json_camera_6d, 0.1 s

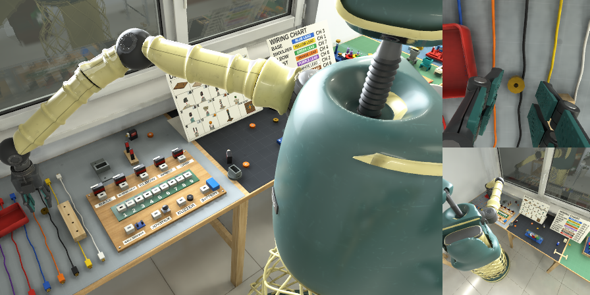R -621 185 1234, 0 75 66, 93 -25 28, 42. Base. Camera 1017, 0 -75 -66
{"arm": {"position": [-0.621, 0.185, 1.234], "rotation": [-0.370, -0.616, 0.695, 0.929, -0.247, 0.276], "gripper": 0.042}, "base": [0.000, 0.000, 0.000]}

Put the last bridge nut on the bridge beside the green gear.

{"arm": {"position": [-0.621, 0.200, 1.247], "rotation": [-0.370, -0.616, 0.695, 0.929, -0.248, 0.275], "gripper": 0.042}, "base": [0.000, 0.000, 0.000]}
